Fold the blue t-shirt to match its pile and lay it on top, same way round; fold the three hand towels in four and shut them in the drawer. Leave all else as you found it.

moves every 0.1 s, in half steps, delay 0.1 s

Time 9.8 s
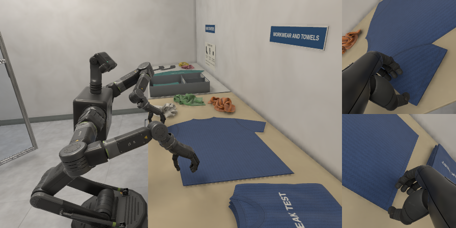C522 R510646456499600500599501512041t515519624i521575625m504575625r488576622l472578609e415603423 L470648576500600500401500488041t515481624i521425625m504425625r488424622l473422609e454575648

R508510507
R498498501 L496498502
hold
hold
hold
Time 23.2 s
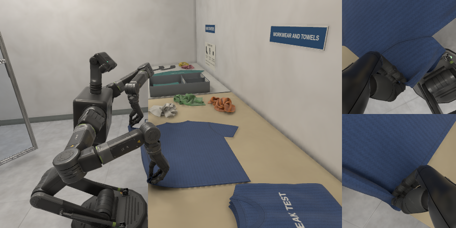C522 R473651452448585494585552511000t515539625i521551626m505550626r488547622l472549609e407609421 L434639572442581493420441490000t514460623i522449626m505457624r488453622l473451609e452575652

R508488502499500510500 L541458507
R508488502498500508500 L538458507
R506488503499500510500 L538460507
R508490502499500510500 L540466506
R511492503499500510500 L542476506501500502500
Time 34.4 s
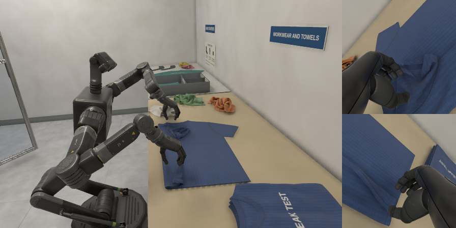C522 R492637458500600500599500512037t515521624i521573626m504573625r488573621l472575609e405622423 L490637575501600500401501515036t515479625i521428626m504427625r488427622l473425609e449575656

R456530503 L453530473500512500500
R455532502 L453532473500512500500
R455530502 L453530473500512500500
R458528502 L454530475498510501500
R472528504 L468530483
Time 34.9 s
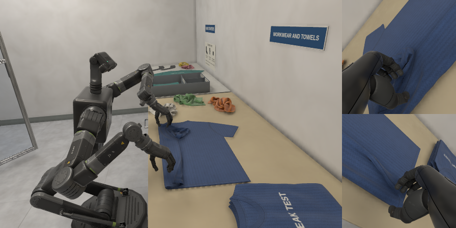C522 R482646458500600500599500512037t515521624i521573626m504573625r488573621l472575609e396636427 L479645568500600500403500525036t515479625i521428626m504427625r488427622l473425609e453578652

R489528504 L485528494500504500500
R499528503 L497528499
R499528503 L497526499
R498526501e484506504 L497528499e509512491
R498524501 L497524499
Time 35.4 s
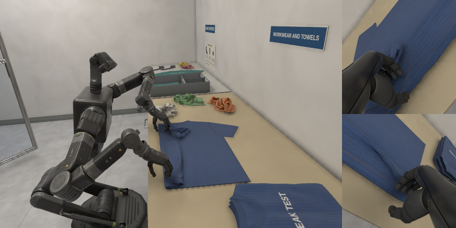C522 R480653458500600500599500512037t515521624i521573626m504573625r488573621l472575609e392640429 L477653566500600500404500527036t515479625i521428626m504427625r488427622l473425609e455583650

R498514501 L498516501
hold
hold
hold
R511496503501500497500 L508496498
R523496504500500496500 L516496496498500496500
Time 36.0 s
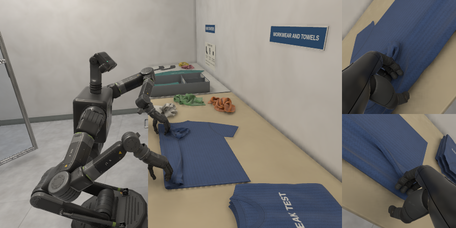C522 R480655458500600500599500512037t515521624i521573626m504573625r488573621l472575609e391640430 L477655566500600500404500526036t515479625i521428626m504427625r488427622l473425609e456584649

R531496503500500496500 L522496495
R531496503500500496500 L522498495499500494500
R530494504502500495500 L522496495
R529494502501500493500 L520498496499500494500
R527494503 L520496496497500495500
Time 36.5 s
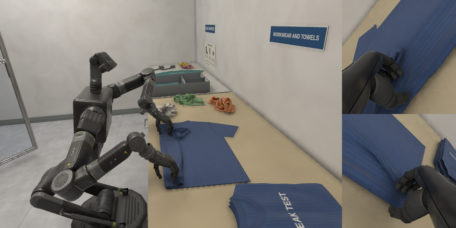C522 R488655459504600501599496512037t515521624i521573626m504573625r488573621l472575609e396636428 L483655564504600499404504526036t515479625i521428626m504427625r488427622l473425609e457585648

R527494503499500494500 L520498496497500495500
R525496504501500493500 L524498494498500492500
R521500505501500490500 L526498493498500492500e505502488
R517500502501500490500 L525498491497500490500e506502485
R514500501501500490500 L526498493497500490500
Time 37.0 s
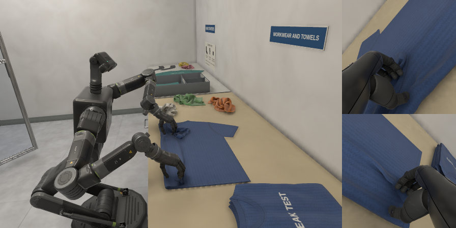C522 R495655459510600501599490512037t515521624i521573626m504573625r488573621l472575609e399635427 L490655562510600497404510526036t515479625i521428626m504427625r488427622l473425609e458586647

R515500503501500490500 L526500493497500490500
R518500504501500490500 L527498492497500490500
R521500505501500493500 L529498491
R523496504 L531498490
R525496504 L533498489
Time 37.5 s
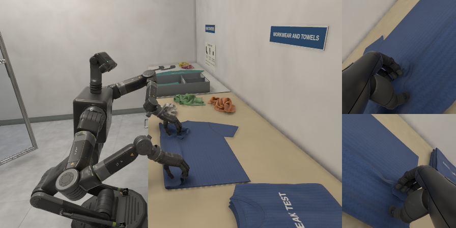C522 R501655460517599502598483512037t515521624i521573626m504573625r488573621l472575609e401635427 L498655560516599496405517526036t515479625i521428626m504427625r488427622l473425609e459588644

R525496504 L531498490e507500483
R523496505 L531498490e507500483
R523496504 L532496492e507502483
R523498505 L532498492499500498500e507502483
R525496504 L531498490
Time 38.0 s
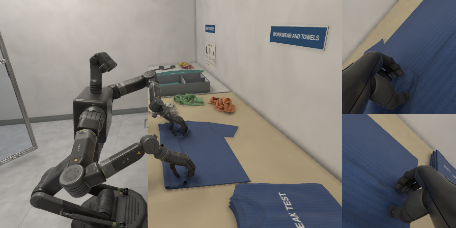C522 R508655461517599502598483512037t515521624i521573626m504573625r488573621l472575609e406628425 L506655557516599496405517526036t515479625i521428626m504427625r488427622l473425609e461588641

R525496504e523460492 L531498490
R524496503e521458493 L533498489
R523498505e521454493 L534496491
R523496504 L530496493
R514496501 L518498495
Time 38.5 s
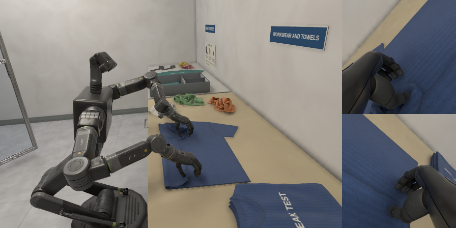C522 R514655461517599502598483512037t515521624i521573626m504573625r488573621l472575609e412617423 L515655554517599496405517526036t515479625i521428626m504427625r488427622l473425609e462589636

hold
hold
R496498502
hold
hold
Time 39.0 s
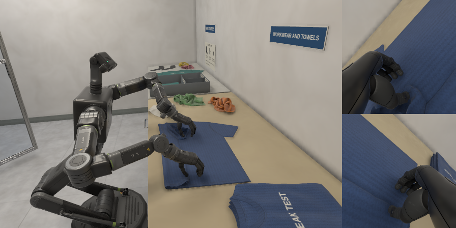C522 R516655461517599502598483512037t515521624i521573626m504573625r488573621l472575609e413617423 L517655553517598495405517526036t515479625i521428626m504427625r488427622l473425609e463589636

R506498503t500503500i500497500m500497500r500498500l500498500 L509496500t500497500i500502500m500502500r500502500l500502500
R517496502t500506499i500496499m500498499r500493500l500494500e518502504 L519496497t500494499i500503499m500501500r500506500l500506500
R523494501t500502500i500498500m500498500r500499500l500498500e522514506 L524496494t500498500i500502500m500502500r500502500l500502500
R523494504r500500501 L524496494
R523496504r500502500 L523496492
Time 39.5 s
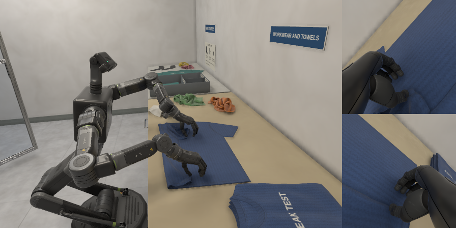C522 R520655462517599502598483512031t515524624i521570625m504570625r488570622l472572609e417620424 L521655552517598496405517526031t515476624i521430626m504429625r488430622l472428609e463590633

R523492505 L525492495500498500500
R523486513498502501500 L528482510501494502500
R521476522500500504500 L533470523500490504500
R520470528498500505500 L536464533500488504500
R520468528498500505500 L536464533501486506500e495478496
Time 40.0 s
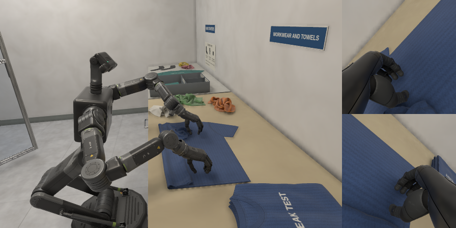C522 R526651465514599502598486512032t515524624i521570626m504570625r488571621l472572609e426628430 L529650555514599497403515520031t515476625i521430626m504430625r488430622l472428609e464589632

R520470528498500505500 L536462533501486506500
R521470525499500507500 L534462534501488506500
R519472526499500507500 L533466548501486506500
R518474529498500505500 L531470565500486504500
R515476531500500504500 L530472575500486504500
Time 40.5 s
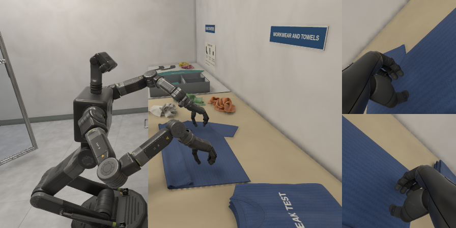C522 R531645471508600501599492512032t515524624i521570626m504570625r488571621l472572609e439631437 L538642566509600499401509509031t515476625i521430626m504430625r488430622l472428609e463585633

R514476529500500504500 L531472577500486504500
R514476526498500505500 L529472573501486506500e493492515
R514478526498500505500 L529474573501486506500e493492513
R515478528498500505500 L529474573500486504500e496492509
R515480528498500505500 L530474575498486505500
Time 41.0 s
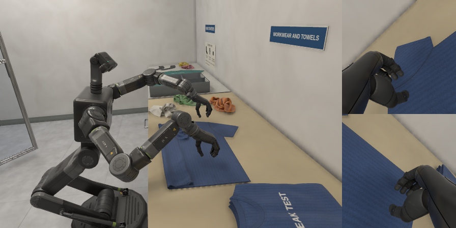C522 R535640478503600500599497512032t515524624i521570626m504570625r488571621l472572609e449630443 L546636585504600500400504497031t515476625i521430626m504430625r488430622l472428609e461584638

R515476528498500505500 L530470575498486505500
R513478527500500504500 L527474570500488504500
R508484518 L515484544502492504500
L504492516
hold
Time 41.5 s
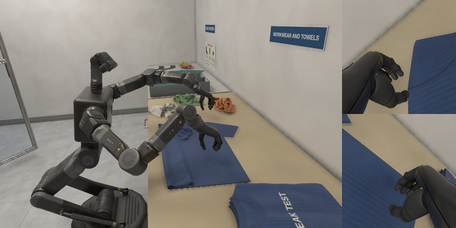C522 R538636484500600500599500512032t515524624i521570626m504570625r488571621l472572609e455628448 L552632598500600500401500488031t515476625i521430626m504430625r488430622l472428609e460584639

hold
hold
L497498504 B503497500
B511489500
B522478500
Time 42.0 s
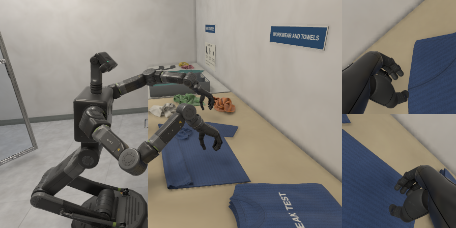C522 R539636483501600500599499512032t515524624i521570626m504570625r488571621l472572609e456628447 L553631597500600500401500488031t515476625i521430626m504430625r488430622l472428609e462584637

B532468500
R506504494501500502500 B539461500
L502500495500500500500 B542459500
B541460500
B535465500
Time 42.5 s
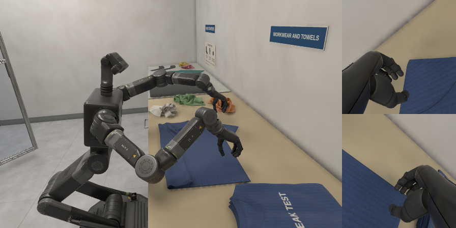C522 R562637465500600500599500512032t515524624i521570626m504570625r488571621l472572609e478628431 L575632580500600500401500488031t515476625i521430626m504430625r488430622l472428609e483584621

B526474500
R491492505 B515485500
hold
hold
hold
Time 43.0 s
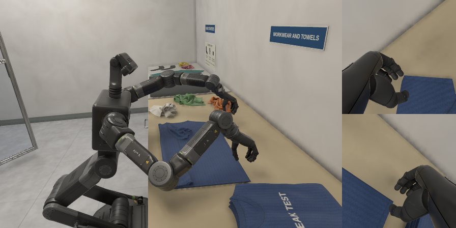C522 R569636460500600500599500512032t515524624i521570626m504570625r488571621l472572609e486628424 L582631574500600500401500488031t515476625i521430626m504430625r488430622l472428609e491583616

hold
hold
hold
hold
hold
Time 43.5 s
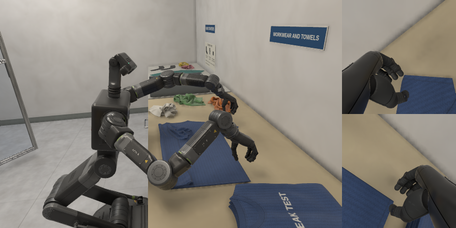C522 R569637459500600500599500512032t515524624i521570626m504570625r488571621l472572609e486628425 L583632574500600500401500488031t515476625i521430626m504430625r488430622l472428609e491584615

hold
L498498501
R498500501 L498500501500502500500
R498510501 L502514504500512500500
R497520499500502500500 L507528508500522500500
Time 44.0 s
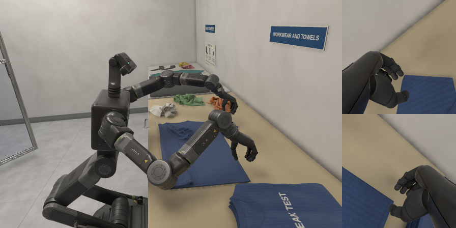C522 R569637459500600500599500512032t515524624i521570626m504570625r488571621l472572609e485628424 L583632574500600500400500491031t515476625i521430626m504430625r488430622l472428609e491584616

R499526498500504500500 L508540511500528500500
R499526498 L509538509499530498500
R499528498500502500500 L508538507499530498500
R499528498499502498500 L508536507500530500500
R499528498499504498500 L507538508500530500500
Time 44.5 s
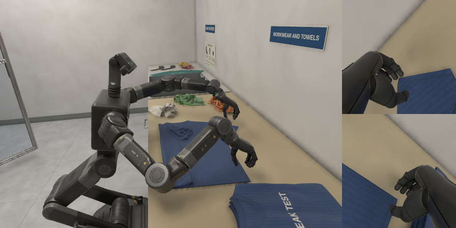C522 R570645458500600500600500510032t515524624i521570626m504570625r488571621l472572609e483632423 L586643576500600500401500517031t515476625i521430626m504430625r488430622l472428609e492593618

R499526498 L509538509500528500500
R499526498500504500500 L509540509499528498500
R499526498 L508536507497528499500
R498526501 L503532505500518500500
R498524501 L499526503500508500500
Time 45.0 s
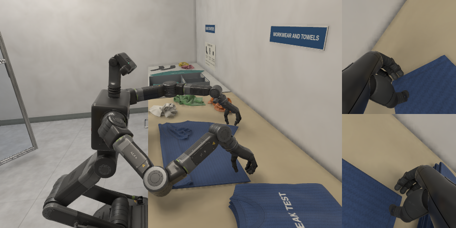C522 R570653458500600500600500507032t515524624i521570626m504570625r488571621l472572609e481635423 L588653577500600500408500539031t515476625i521430626m504430625r488430622l472428609e493603616

R496522502 L496522502
R498522501 L496522502
R498522501 L496522502
R498522501 L498520501e502506492
R496512502 L498512501
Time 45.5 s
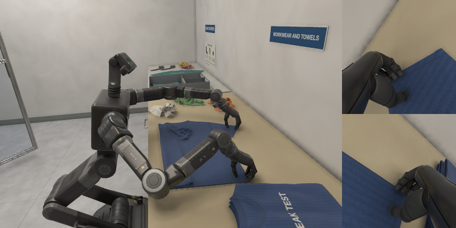C522 R570659458500600500600500507032t515523624i521570626m504570625r488571621l472572609e479637423 L588659577500600500408500539031t515476625i521430626m504430625r488430622l472428609e493605616

R496506502 L496506502
hold
hold
R496506502t500505500i500494500m500495500r500495500l500495500 L495506503t500495500i500506500m500504500r500506500l500505500
R494506501 L493506504
R491506500i500494500m500495500r500495500l500495500 L491506505t501495500i500506500m500504500r500506500l500505500
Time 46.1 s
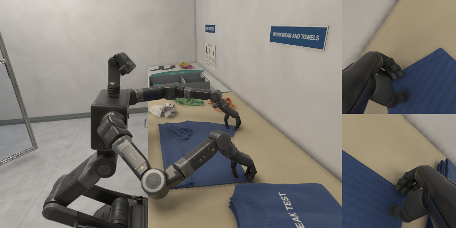C522 R570659458501600500600499507027t515525624i521567626m504568625r488568621l472570609e479637423 L588659577500600500408501539027t514475625i521433626m504432625r488433622l472430609e493605616

R491506500t500504500i500494500m500495500r500495500l500495500 L489506506t500494500i500506500m500504501r500506499l500505500
R489506501t500504500i500494500m500495500r500495500l500495500 L489506506i500506500m500504501r500506500l500505500
R489506501t500504500i500494500m500495500r500495500l500495500 L489506506t500495500i500506500m500505500r500506500l500505500
R489506501t500504500i500493500m500495500r500495500l500494500 L491506505t500494500i500506500m500506500r500505500l500505500
R491506500t500503500i500493499m500495500r500495500l500494500 L491506505t500494500i500506500m500505500r500506500l500505500
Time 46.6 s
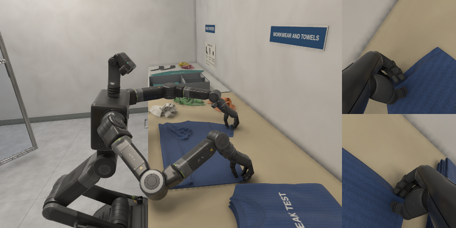C522 R568659458501600500600499507012t515532624i521558626m504560625r488560621l472562609e477637422 L586659578501600500408501539012t515467625i521441626m504439625r488442622l472438609e492605619

Rt500504500i500493499m500495500r500495500l500494500 Lt500494500i500507500m500505500r500506500l500505500
R494506501t500504500i500494499m500495500r500495500l501494500 Lt500494499i500507499m500505499r500506500l500506500
Rm500495500r500495500l501494500 Lt500493499i500508498m500505500r500506500l500506500
Rt500504500i500495499m500495500r500495500l500494500 Lt500492499m500505500l501506500
Rt500505500m500494500r500495500 Lt500497499i499503499m500505500l501505500
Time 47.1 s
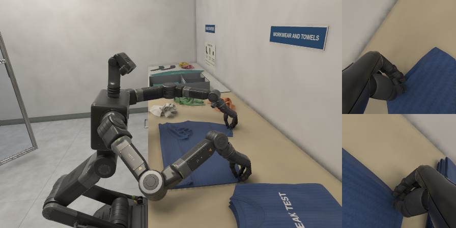C522 R567659458501600500600499507002t515535624i521551626m504553626r488553622l473552610e477637421 L586658578500600500408501539001t515463625i522448626m504446626r487451622l472447609e492605620

Rt500504500m500494500r500495500 Lm500506500
Rt501515495i499491497m500495498 Lm500506499
Rt503529488i498484493m501492495 Lt502481495i499509497m500503498
Rt505539480i497478489m501489493 Lt504468487i498515493m500505496
Rt505538481 Lt505459480i498521490m501508494
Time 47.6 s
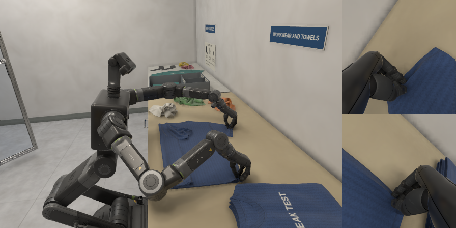C522 R567659458501600500600499507000t514536625i519550625m504550626r488547622l472549610e477637421 L586658578500600500408500539000t514463626i521449626m504450626r487453622l473451609e492605620

L496506502t505460480
R498506501 Li493518491
Li496521490
hold
hold
R496500502499500498500 L494494501499498498500
